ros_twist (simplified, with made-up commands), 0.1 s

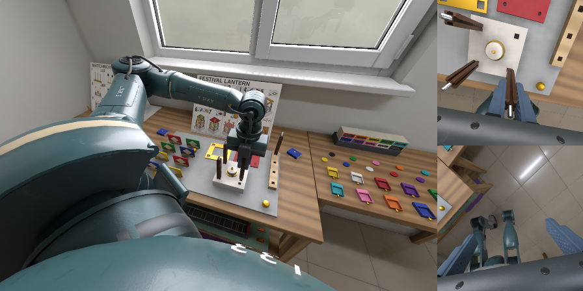R 361 -208 383, 0 0 -100, 0 -100 0, 110. L 370 261 142, 0 0 -100, 50 -87 0, 14. Base. Head 48 42. Camera 84 63 529, 49 56 -67, 75 -66 0

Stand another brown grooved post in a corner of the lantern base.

right_twist: {linear: {x: 0.000, y: 0.000, z: 0.000}, angular: {x: 0.00, y: 0.00, z: 0.00}}
right_gripper: {position: 0.110}
left_twist: {linear: {x: -0.010, y: -0.002, z: 0.001}, angular: {x: 0.00, y: 0.00, z: 0.00}}
left_gripper: {position: 0.000}
cmd_vel: {linear: {x: 0.000, y: 0.000}, angular: {z: 0.00}}
head: {pan: 0.00, tilt: 0.00}
